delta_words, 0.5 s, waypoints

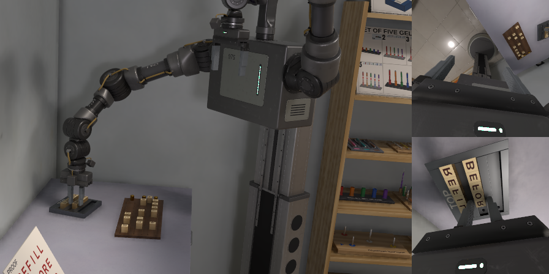R -433 773 1934, 0 100 0, 97 0 -24, 31. L 82 184 1609, 0 100 0, -63 0 77, 110. Camera 1562, 2 24 97, 100 -8 0

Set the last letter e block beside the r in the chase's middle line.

R right 56 up 40 away 26 cw 7 L right 0 tipaway 0
